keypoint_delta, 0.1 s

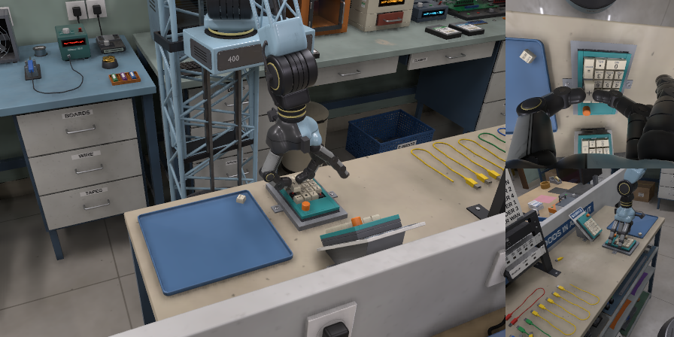R 102 629 907, 8 100 4, 91 -9 40, 10, tips 0 -19 158, 30 115 164, 0 15 160, -30 115 164. Camera 686, 1 55 84, 100 -1 0

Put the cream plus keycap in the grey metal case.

R500502499504500502496501498t500501500i500500500m500498499r500500500
